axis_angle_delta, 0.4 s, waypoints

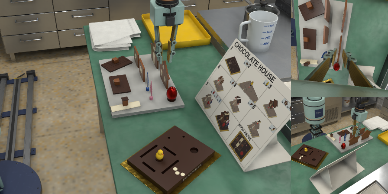R 880 -19 146, 0 0 -100, 100 0 0, 27. Camera 512 -1253 909, 18 78 -61, 97 -23 0

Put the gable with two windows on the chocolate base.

position: 0.0 0.0 -3.4; rotation: 0.78 -0.59 -0.21 0.2; gripper: 2.3
